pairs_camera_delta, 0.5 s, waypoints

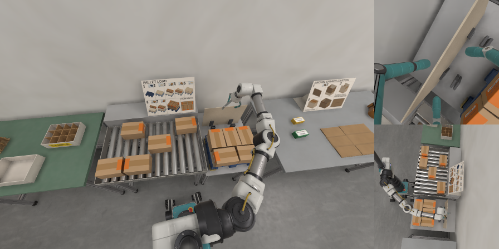R 355 -172 1161, -4 19 98, 10 98 -19, 81, tips 0 -18 200, 51 29 200, -54 31 199. Base. Head -12 57. Camera 1065, 0 -54 -84

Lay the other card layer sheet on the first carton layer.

position x=+1 y=+0 z=+1 rotation rx=+0.3 ry=+0.2 rz=+0.0 grip=-30 thumb thumb_x=+0 thumb_y=+0 thumb_z=+1 index index_x=-21 index_y=-12 index_z=+0 middle middle_x=+20 middle_y=-12 middle_z=+0 | base forward=+0 left=+0 turn_left=+0.0
